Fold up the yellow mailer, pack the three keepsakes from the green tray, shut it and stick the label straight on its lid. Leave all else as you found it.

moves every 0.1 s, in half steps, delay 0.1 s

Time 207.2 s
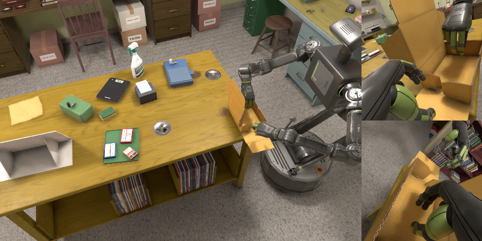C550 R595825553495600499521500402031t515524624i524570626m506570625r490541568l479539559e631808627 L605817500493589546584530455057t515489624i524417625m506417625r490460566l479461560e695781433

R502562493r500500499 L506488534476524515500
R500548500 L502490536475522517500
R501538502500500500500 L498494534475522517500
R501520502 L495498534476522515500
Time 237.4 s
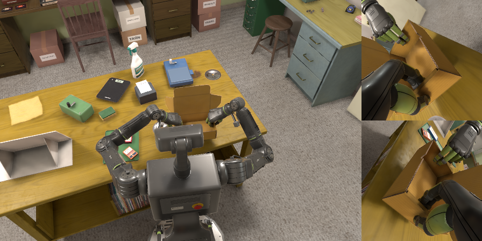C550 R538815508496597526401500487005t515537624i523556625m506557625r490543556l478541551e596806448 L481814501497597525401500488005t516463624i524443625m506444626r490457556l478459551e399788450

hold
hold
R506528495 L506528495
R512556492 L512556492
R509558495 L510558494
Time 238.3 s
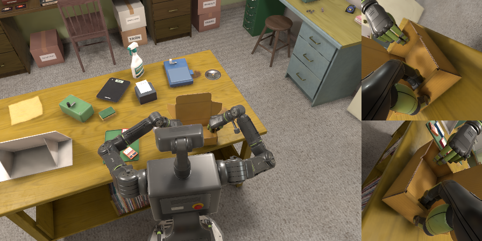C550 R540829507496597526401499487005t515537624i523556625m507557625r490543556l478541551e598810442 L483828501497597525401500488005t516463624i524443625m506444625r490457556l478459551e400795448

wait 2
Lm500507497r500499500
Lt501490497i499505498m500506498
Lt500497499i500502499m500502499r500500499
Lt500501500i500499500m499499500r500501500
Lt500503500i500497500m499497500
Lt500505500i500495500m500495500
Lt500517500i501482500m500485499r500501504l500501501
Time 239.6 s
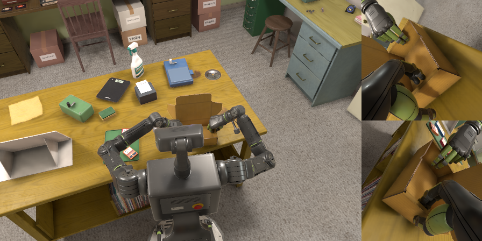C550 R540829507496597526401500487005t515537624i523556625m507557625r490543556l478541551e598810442 L483828501497597525401500488070t515496625i524409626m506412626r490459562l478460555e400795447

Li500495500r500500502l501501504
Lr500500502
L499494498l500500501
L499470498r500500501
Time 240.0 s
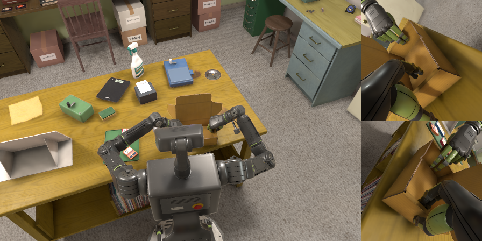C550 R540829507496597526401500487005t515536624i523556625m507557625r490543556l478541551e598810442 L483828501497597525401500488092t515507625i524400626m506400625r490460565l479461559e400795447

L495442497
L469432495497502500500
L438440493494502500500
L410460497494504500500
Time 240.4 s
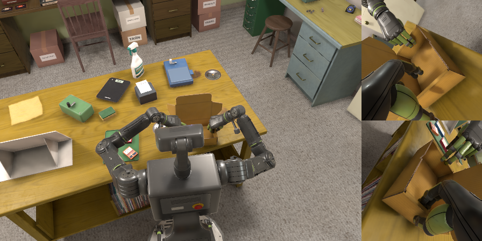C550 R540829507496597526401499487005t515536624i523556625m507556625r490543556l478541551e598810442 L477815500497597524401500489092t515507625i524400626m506400625r490460566l478461559e396789447

L395478501492504499500
L392492507492504499500
L390496511492504499500
L390500514493502501500
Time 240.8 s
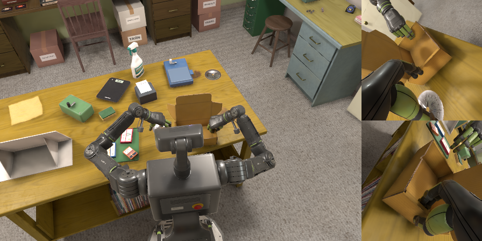C550 R540829507496597526401500487005t515536624i523556625m507556625r490543556l478541551e598810442 L457812500498598519400500492092t515507625i524400626m506400625r490460566l478461559e387787441

L390502517493502501500
L392506520493504501500e479484482
Rt501512496i499494498m499493496 L395508523493504501500
L393512524493504501500
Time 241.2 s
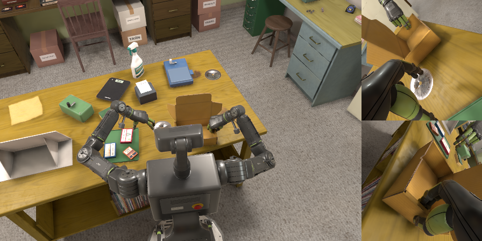C550 R540829507496597526401500487005t515536624i523556625m507556625r490543556l478541551e598810442 L433813504499599514400500495092t515507625i524400626m506400625r490460566l478461559e380785434

L398518523493504501500
L408532522493504501500
L422542520493502501500
L457530511
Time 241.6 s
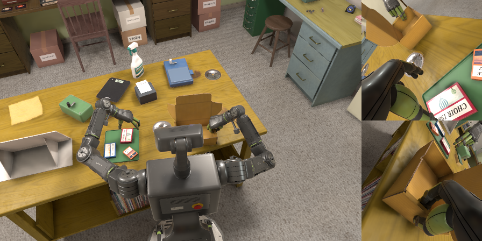C550 R540829507496597526401500487005t515536624i523556625m507556625r490543556l478541551e598810442 L411819508501600508400501498092t515507625i524400626m506400625r490460566l478461559e380783435

L486508502
hold
hold
hold
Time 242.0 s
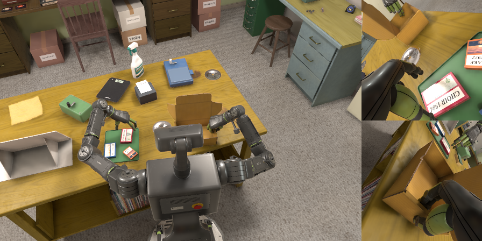C550 R540829507496597526401500487005t515536624i523556625m507556625r490543556l478541551e598810442 L407822509500600507400500498092t515507625i524400626m506400625r490460566l478461559e381783436

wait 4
L500498500
hold
L502498499
hold
hold
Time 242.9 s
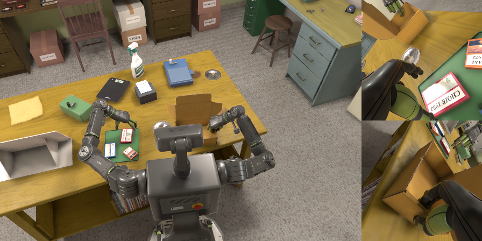C550 R540829507496597526401500487005t515536624i523556625m507556625r490543556l478541551e598810442 L408822510500600507400500498092t515507625i524400626m506400625r490460566l478461559e382783437

L499522487t500497500i500504500m500504500
L497546476
L496552480t500497500
L498544491t500498500i500499500
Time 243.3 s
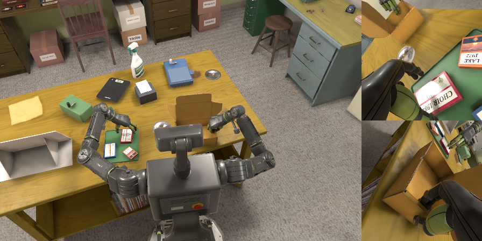C550 R540829507496597526401500487005t515536624i523556625m507556625r490543556l478541551e598810442 L407829507500600507400500498085t515504625i524404626m506403625r490460566l478461559e380786434

L500534497t500493501i500502500m500504500r500500498l501499499
L502522499t500499500i500500499m500501500r500500501l501500500
L502510499t500495501i500503500m500503500r500500499l500500499
Lt500503499i500499500m500498500r500500501l500500501
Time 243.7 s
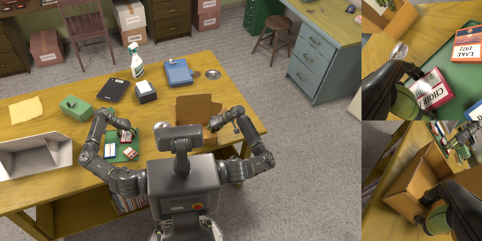C550 R540829507496597526401500487005t515536624i523556625m507556625r490543556l478541551e598810442 L407836506500600507400500498079t515500625i524405625m506405625r490460565l479461559e381789433

Li500499500
hold
Lt500497500i500503500m500505500
Li500504500m500505500
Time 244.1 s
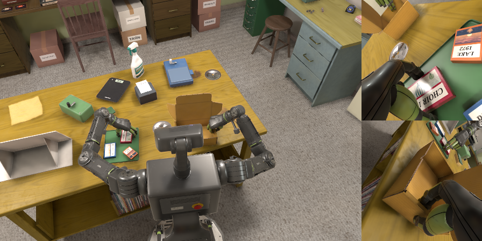C550 R540829507496597526401500487005t515536624i523556625m507556625r490543556l478541551e598810442 L407836506500600507400500498083t515502625i524405625m506404625r490460566l479461560e381790433

Lt500496500i500505500m500505500
Lt500497500i500505500m500505500
Lt499497500i500505500m500505500
Lt499497500i500505500m500505500
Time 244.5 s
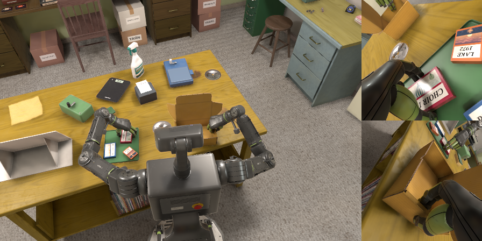C550 R540829507496597526401500487005t515536624i523556625m507556625r490543556l478541551e598810442 L407836506500600507400500498072t516497625i523409625m506411625r490460566l479461560e381790433

Lt500497500i500506500m500505500
Lt500497500i500506500m500505500
Lt500502500i500506500m501500500
Li500506501m500499500
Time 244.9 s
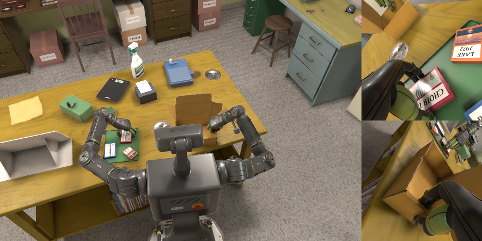C550 R540829507496597526401500487005t515536624i523556625m507556625r490543556l478541551e598810442 L407836506500600507400500498066t515495625i523414625m506415626r490460566l479461560e381790433

Li500506501
Lt500501500i500505500
Lt500501500
Lt500499500i500499500m500501500
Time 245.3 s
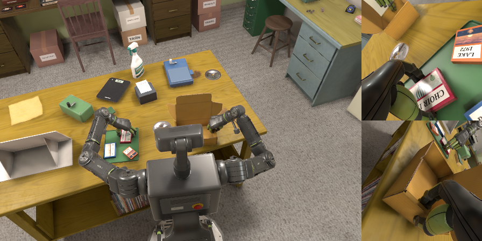C550 R540829507496597526401500487005t515536624i523556625m507556625r490543556l478541551e598810442 L407835506500600507400501498067t515498625i524417625m506414626r490460566l479461560e381790433

Lt501492500i500501500m500504499r500500499l500500499
Lt501487500i500504500m500507499r500500497l500500497
Lt501486500i500506500l501500497
Lt500486500i500509500m500508499r500500497
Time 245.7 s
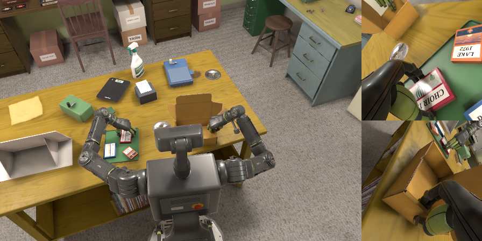C550 R540829507496597526401500487005t515536624i523556625m507556625r490543556l478541551e598810442 L407835506500600507400500498064t515495625i524416625m506416625r490460564l478461558e381789433

Lr500500497l501499498
Li499509499m500508499l501500498
Lr500500497l500500498
Lr500500497l500500498
hold
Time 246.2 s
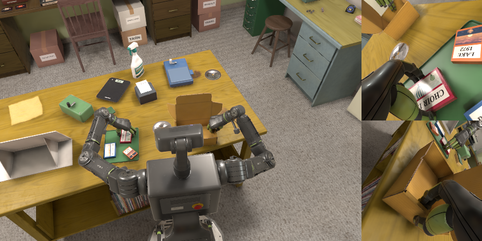C550 R540829507496597526401500487005t515536624i523556625m507556625r490543556l478541551e598810442 L407835506500600507400501498063t515495625i523417625m506417625r490460561l479460555e381790433

Lt500485500r500499497l500499498
hold
Rt500512496m499494498 L499496498
L502474499r499499499l500499499e494484502
L507446499
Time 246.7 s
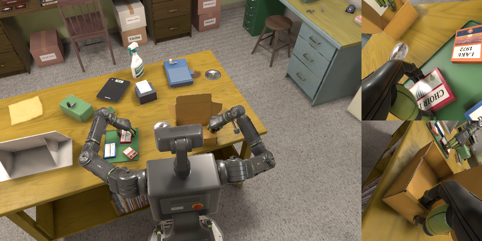C550 R540829507496597526401500487005t515536624i523556625m506556625r490543556l478541551e598810442 L407835506500600507400500498063t515495625i523417625m506417625r490459557l479459552e380788433

L524426497
L546420495500498500500i500508500r500498499
L567430495
L583442494500498500500
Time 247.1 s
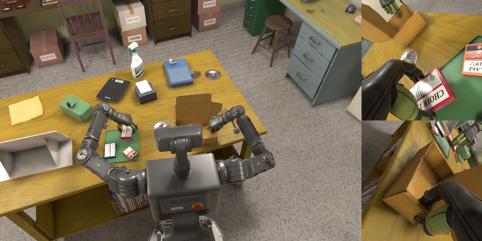C550 R540829507496597526401500487005t515536624i523556625m506557625r490543556l478541551e598810442 L412822506500600507400500497063t515495625i523417625m506417625r490458556l478458551e379785433

L593456494
L595464494502498499500e518494524
L595472494502496499500e521492527
L597476495
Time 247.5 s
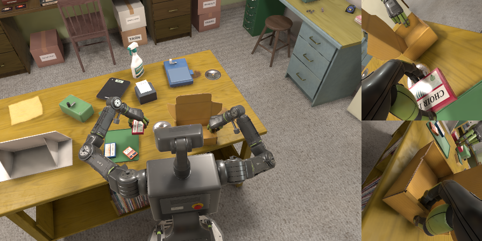C550 R540829507496597526401500487005t515536624i523556625m506556625r490543556l478541551e598810442 L434811505499600507400500495063t514495625i524418626m506417625r490457556l478458551e384782439

L598480494499498498500
L598484494499498498500
L598486494502498499500
L598488494502498499500
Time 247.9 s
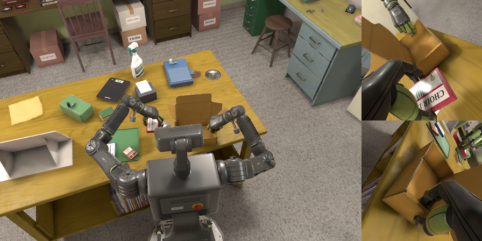C550 R540829507496597526401500487005t515536624i523556625m506556625r490543556l478541551e598810442 L456808505499600507400500493063t514495625i524418626m506417625r490457556l478458551e392783447

L597492495500496500500t502485499
L600494495e556494536
L598496497502498499500e556492534
L598500497502498499500
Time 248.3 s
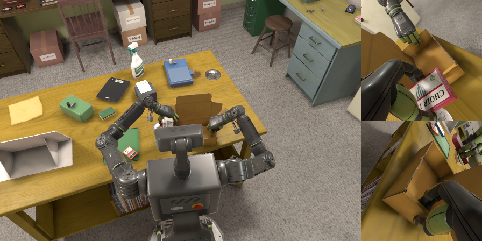C550 R540829507496597526401500487005t515536624i523556625m506556625r490543556l478541551e598810442 L475807505499600507400499491063t515495624i524417626m506417625r490457556l478458551e401782453

L597506498
L592514499500496500500
L579534503
L562554501502498499500
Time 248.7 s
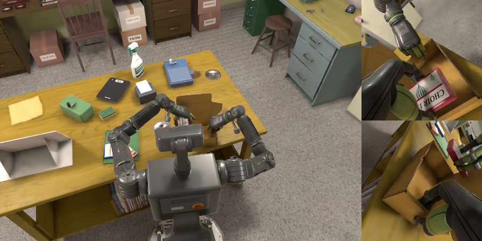C550 R540829507496597526401500487005t515537624i523556625m506556625r490543556l478541551e598810442 L496809505499600506401499489063t516495624i524417626m506417625r490457556l478458551e415782460

L534568499
L509572498
L496574498
L496570498
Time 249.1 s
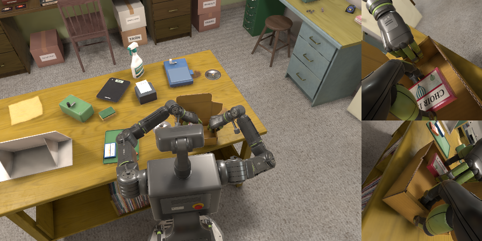C550 R540829507496597526401500487005t515536624i523556625m506556625r490543556l478541551e598810442 L505825506499600507401500489063t516495624i524417626m506417625r490457556l478458551e422791459

L499552498t500485500e501520492
L499532498
L497514500
hold
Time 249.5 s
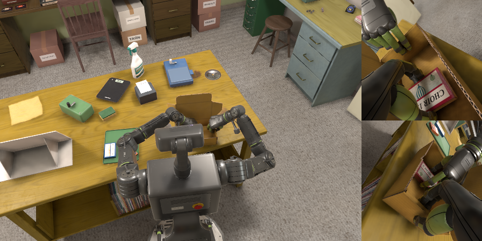C550 R540829507496597526401499487005t515536624i523556625m506556625r490543556l478541551e598810442 L505835506499600507401500489063t515495624i524418626m506417625r490457556l478458551e422794458

hold
hold
hold
L497496497
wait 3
